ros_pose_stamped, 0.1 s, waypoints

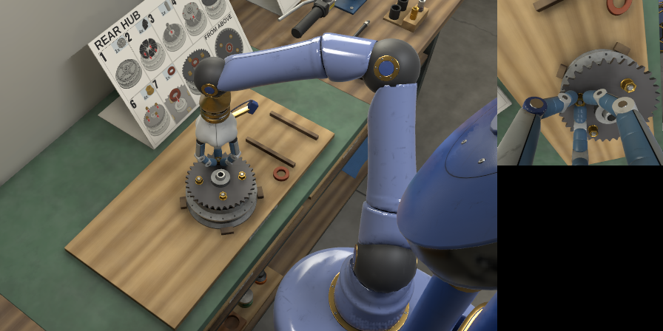R 490 -39 108, 0 0 -100, -68 73 0, 9, tips 0 -12 147, 11 7 146, -11 6 146. Camera -63 538 1157, 37 -46 -80, -77 -63 0
pose: {position: {x: 0.4896, y: -0.0395, z: 0.1082}, orientation: {x: 0.365, y: -0.931, z: -0.001, w: 0.001}}
gripper: {position: 0.0092}
thumb: {thumb_x: 0.0000, thumb_y: -0.0124, thumb_z: 0.1466}
index: {index_x: 0.0110, index_y: 0.0066, index_z: 0.1462}
middle: {middle_x: -0.0108, middle_y: 0.0065, middle_z: 0.1459}

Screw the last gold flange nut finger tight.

pose: {position: {x: 0.4891, y: -0.0390, z: 0.1087}, orientation: {x: 0.010, y: -1.000, z: -0.001, w: 0.001}}
gripper: {position: 0.0000}
thumb: {thumb_x: 0.0000, thumb_y: -0.0019, thumb_z: 0.1411}
index: {index_x: -0.0007, index_y: 0.0005, index_z: 0.1393}
middle: {middle_x: 0.0013, middle_y: -0.0005, middle_z: 0.1386}
